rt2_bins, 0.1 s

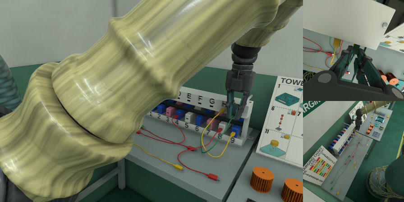R 686 -432 152, 1 -1 -100, -16 -99 1, 15. Base. Camera -48 -472 435, 84 42 -34, 46 -89 2

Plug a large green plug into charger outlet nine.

0 130 127 128 128 128 128 236 128 128 128
